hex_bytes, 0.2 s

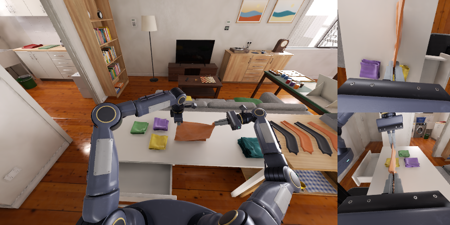R 298 519 482, -94 34 5, 3 -8 100, 2. L 64 524 493, 10 99 13, -4 14 -99, 3. Base. Camera 1596, 0 66 75, 100 0 0

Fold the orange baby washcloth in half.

77B7588348077E27B7FFF7F18B08808327F3808F30800800800
